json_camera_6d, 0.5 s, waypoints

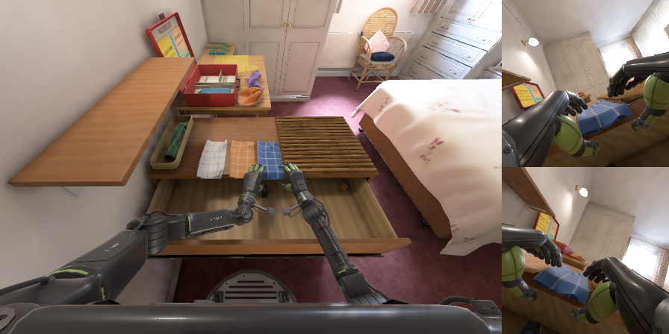R 142 40 762, -38 -17 91, 0 -98 -18, 66, tips 15 7 125, 21 87 125, 4 87 125, -13 88 122, -28 90 109. L 55 43 764, 38 -16 91, 0 98 18, 66, tips 15 -7 124, 21 -87 125, 4 -87 126, -13 -88 122, -27 -90 109. Base. Head 0 50. Camera 1307, 0 -64 -77
{"right": {"position": [0.142, 0.040, 0.762], "rotation": [-0.923, 0.074, -0.378, -0.004, -0.983, -0.182], "gripper": 0.066, "thumb": [0.015, 0.007, 0.125], "index": [0.021, 0.087, 0.125], "middle": [0.004, 0.087, 0.125], "ring": [-0.013, 0.088, 0.122], "little": [-0.028, 0.090, 0.109]}, "left": {"position": [0.055, 0.043, 0.764], "rotation": [0.927, 0.063, -0.370, 0.003, 0.985, 0.175], "gripper": 0.066, "thumb": [0.015, -0.007, 0.124], "index": [0.021, -0.087, 0.125], "middle": [0.004, -0.087, 0.126], "ring": [-0.013, -0.088, 0.122], "little": [-0.027, -0.090, 0.109]}, "base": [0.000, 0.000, 0.000], "head": [0.000, 0.873]}

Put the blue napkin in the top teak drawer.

{"right": {"position": [0.142, 0.021, 0.778], "rotation": [-0.923, 0.074, -0.377, -0.004, -0.983, -0.182], "gripper": 0.065, "thumb": [0.015, 0.007, 0.125], "index": [0.021, 0.086, 0.126], "middle": [0.004, 0.087, 0.125], "ring": [-0.013, 0.087, 0.122], "little": [-0.028, 0.089, 0.109]}, "left": {"position": [0.055, 0.024, 0.779], "rotation": [0.927, 0.063, -0.370, 0.002, 0.985, 0.175], "gripper": 0.066, "thumb": [0.015, -0.006, 0.124], "index": [0.021, -0.087, 0.125], "middle": [0.004, -0.087, 0.126], "ring": [-0.013, -0.087, 0.122], "little": [-0.027, -0.088, 0.109]}, "base": [0.000, 0.000, 0.000], "head": [-0.002, 0.874]}
